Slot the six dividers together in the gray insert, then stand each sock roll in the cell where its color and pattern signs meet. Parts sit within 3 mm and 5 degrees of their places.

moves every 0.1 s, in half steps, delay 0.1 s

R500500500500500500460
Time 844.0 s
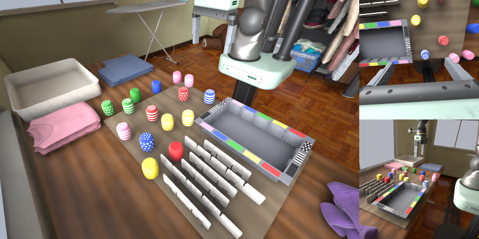C543 R524547376500600500432500573110e572452444

R501508487500510500460
R502520465500524500460
R503534439500540500460
R503546418500556500460
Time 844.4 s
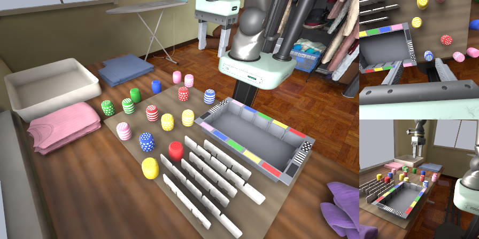C543 R524551368500600500446500584070e568454438

R504552404500566500460
R505556400500568500463
R506556397498570501500
R504556398498570501500
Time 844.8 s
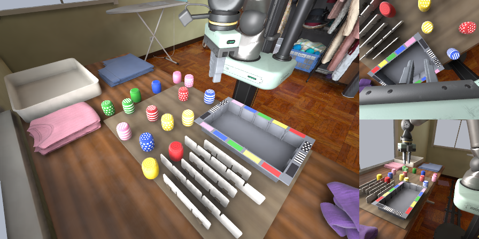C543 R525562349500600501489499599022e562460423

R505556400498568501500
R505556400498570501500
R505558400500570500500
R505560400500568500500
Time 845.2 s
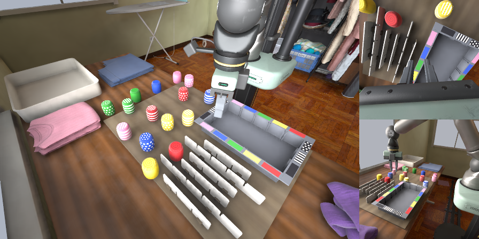C543 R526574327500600500541499591022e559473403

R503566418498556501500
R502572444498540501500
R501566468498522501500
R500556483498510501500
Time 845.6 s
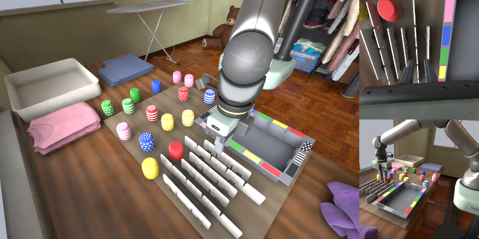C543 R527589311500600501572499570022e559489386

R500536494
R500516500
hold
hold
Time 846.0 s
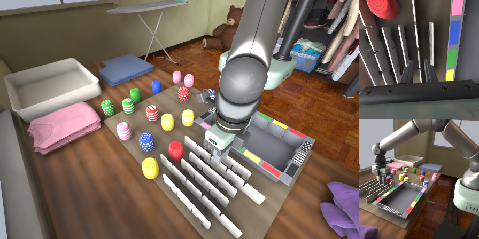C543 R527596310500600500574500568022e559494383

R500502500
R500520500
R500540500
R499546498
R500540500
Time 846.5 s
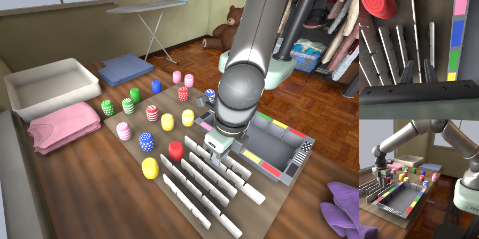C543 R527601310500600500573500568022e558496381

R500524500
R500508500
hold
R500500500500500500478
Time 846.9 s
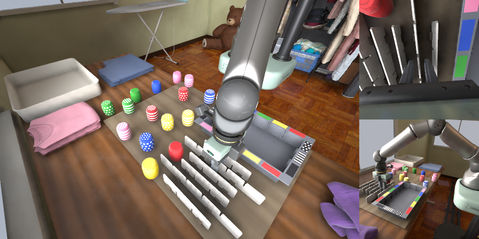C543 R527606310500600500573500568022e558499380

hold
hold
hold
R500496500
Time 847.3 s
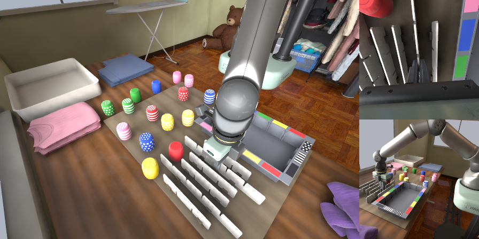C543 R527606310500600500573500568002e558499380

R500478500
R500454500
R503426503
R511412511
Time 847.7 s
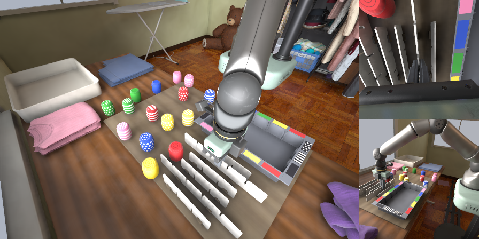C543 R527601310500600500573500568002e558496381

R537432535
R565468559
R579488573
R580496576
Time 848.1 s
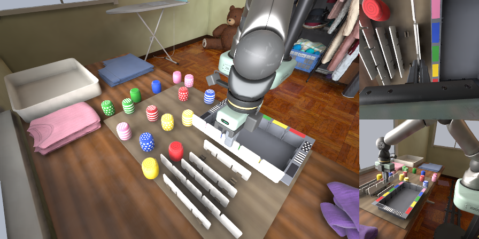C543 R535587317500600499573500568002e565483390

R582500576
R581502572
R573504568
R563510559e522474535
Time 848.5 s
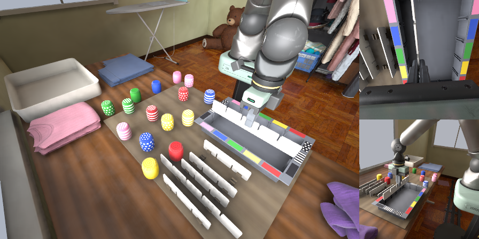C543 R553587334500600499574501568002e574471401

R543520539e510488515
R522526519
R509520507
hold
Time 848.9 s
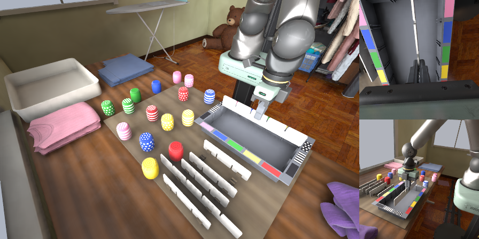C543 R563591343500600500573500568002e578467405

hold
R500500500
R500502500
R500514500
R498528501
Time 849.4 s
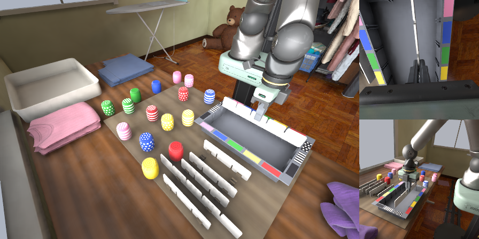C543 R564592343500600500573500568002e578468403

R498536501
R500536500
R500538500
R500536500
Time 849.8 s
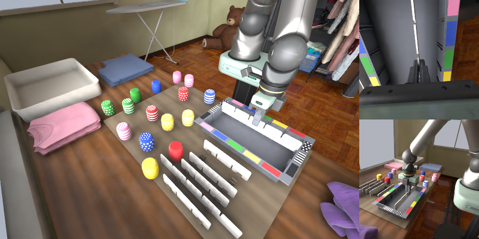C543 R564600343500600500573500568002e577472399

R498530501
R498524501
hold
R500506500
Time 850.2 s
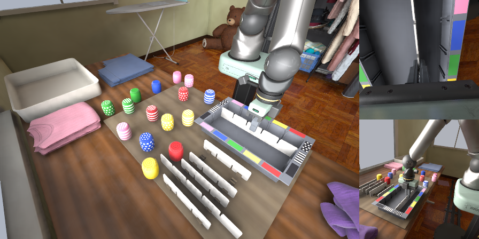C543 R564605343500600500573500568002e576474396

hold
hold
R500504500500500500520
hold
hold
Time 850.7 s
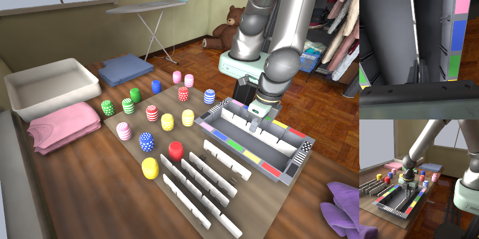C543 R564605343500600500574500568016e576474396

hold
R500486500
R500464500
R488446490
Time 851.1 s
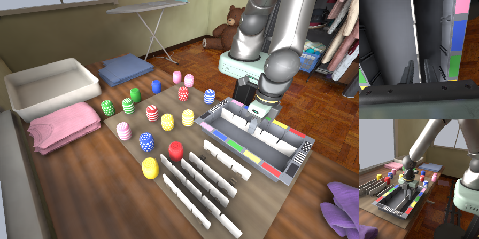C543 R564605343500600500574500568022e577474396

R468438472499500498500
R447450450497500497500
R429474433494500496500
R417494422495500493500
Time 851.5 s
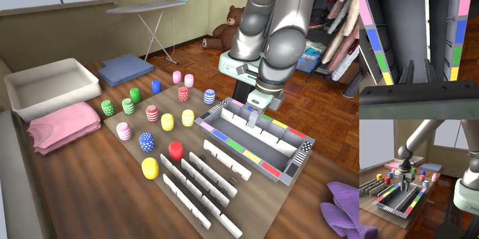C543 R557593337501600499573500568022e574471400

R414502419495500493500
R414502421494500496500
R416500421492500497500e442558464
R414500419492500495500
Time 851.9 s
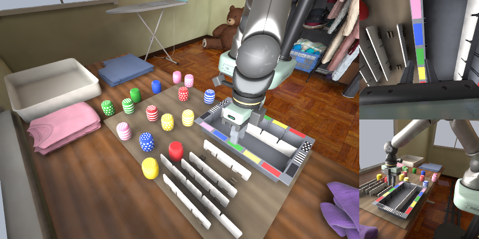C543 R538592320506600495573499568022e563481392

R414500421493500494500
R419502422494500496500
R419504422492500497500
R433510438492502497500
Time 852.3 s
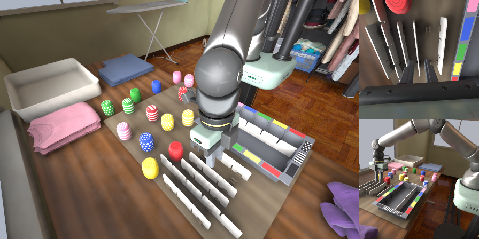C543 R517592300510599490573499568022e547505381

R457520461
R477518479
hold
hold
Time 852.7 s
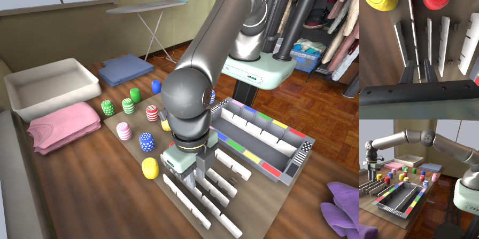C543 R509595293512599488574500567022e543517378

R502498499
hold
hold
R499520498
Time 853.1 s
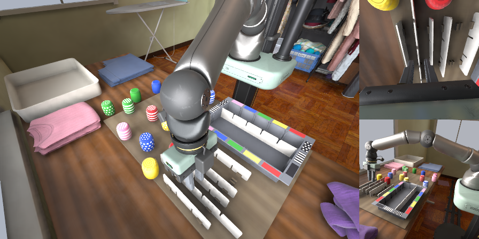C543 R509595292511599487574500567022e543517378

R499542498
R499550498499498498500
R500542500
R499526498
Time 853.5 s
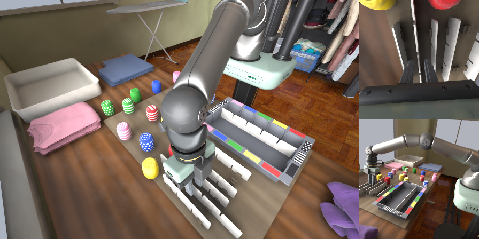C543 R508605292512598487573500568022e542522377

hold
hold
R501498502500500500478
hold
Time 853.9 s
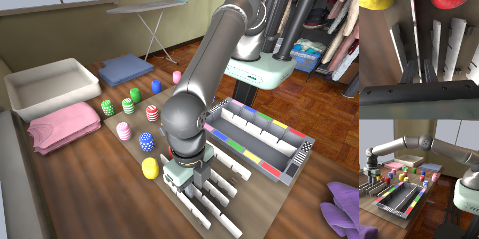C543 R509606292512598487573500568022e542523376

R500500500
hold
R500496500
R500478500
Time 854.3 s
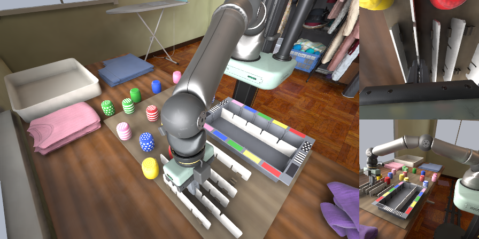C543 R509606292512598487573500568002e542523376

R500454500
R503426501
R510412509
R533434530
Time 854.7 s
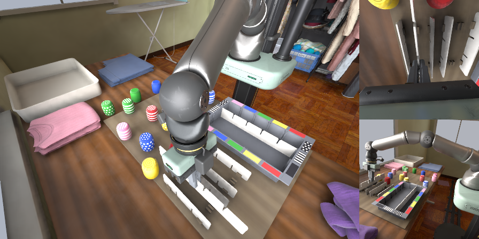C543 R509593292512598487573500568002e543517378

R559466553
R573486568
R578496575
R583502578
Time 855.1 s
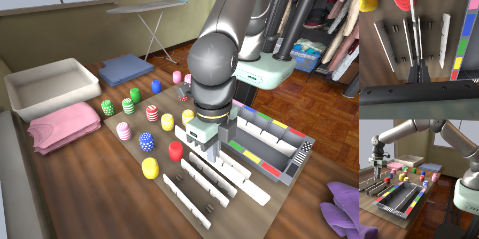C543 R524586306512598486573501568002e552490388

R583502578
R582500576
R582500574e534444549
R576504570
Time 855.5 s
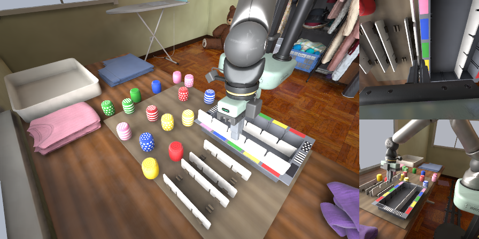C543 R541586321512598487573501568002e559478397

R565510563
R549520544
R526528524
R511522511
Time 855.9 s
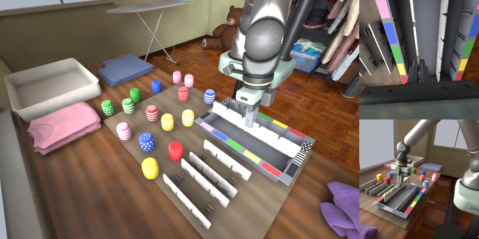C543 R553589333512598487573500568002e565470404

hold
hold
hold
R498514501
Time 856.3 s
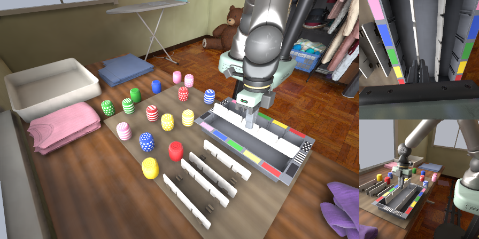C543 R554591334512598487573500568002e565470404

R498530501501502502500
R497536499
R500536500
R498538501
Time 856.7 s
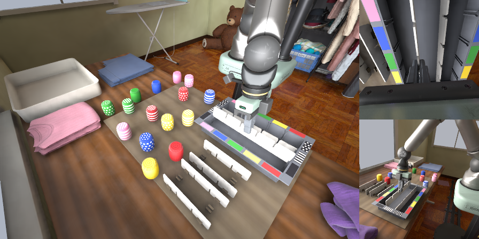C543 R554597334511599488574500568002e565473401

R498536501
R498530501
R498524501
R498514501
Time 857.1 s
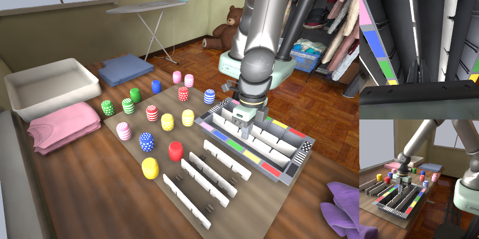C543 R554604334511599488574500567002e563476397

hold
hold
R498504501503500501520
hold
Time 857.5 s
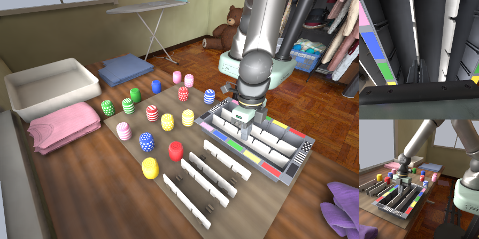C543 R554605334512598487574500568007e562477397

hold
hold
R500496500
R500472500
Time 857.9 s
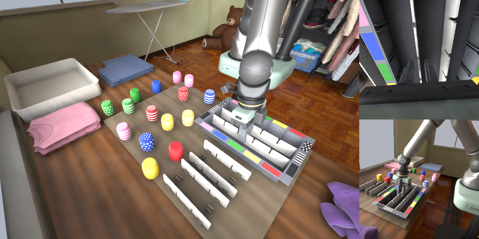C543 R554605334511599488574500567022e562477396

R494448496
R475440473504500505500
R452448446510500509500
R435472424513500512500
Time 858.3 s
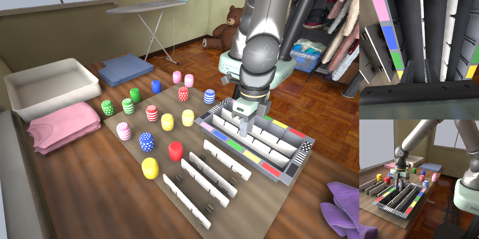C543 R550594330509599490574500567022e565474399

R428496416514500514500
R444518436511500511500
R466526462507500506500
R485516482
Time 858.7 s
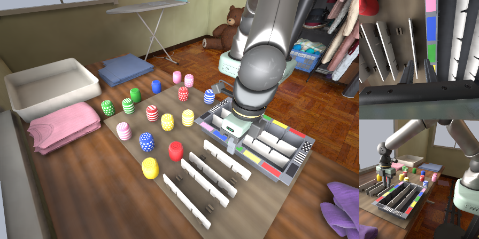C543 R537594315501600499574500568022e565486387

hold
hold
hold
R494514507
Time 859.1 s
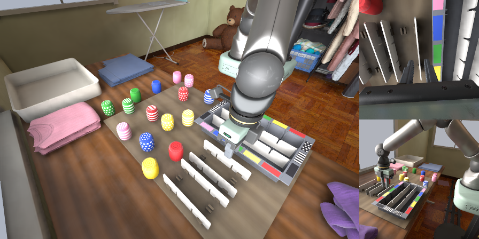C543 R535596313500600500574500568022e564489385

R490526512
R491534510
R494536507e486514492
R497532503e488514492
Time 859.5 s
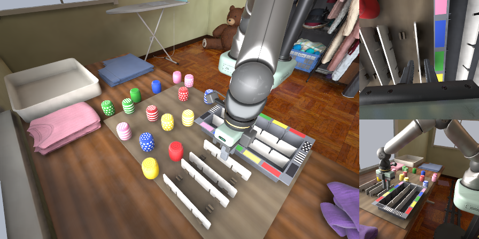C543 R534602315500600500574500568022e563491384

R498528501e495514491
R502516499e498508494
R500504500500500500478e499502498
hold
